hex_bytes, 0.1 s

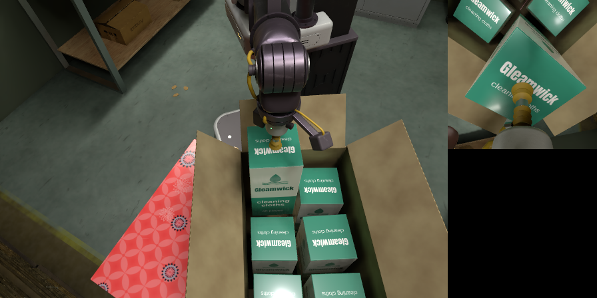R 53 494 332, 0 100 0, -59 0 -80, 0. Camera 1662, -8 83 55, 100 10 0

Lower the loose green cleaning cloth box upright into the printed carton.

80080191D800800800FFF
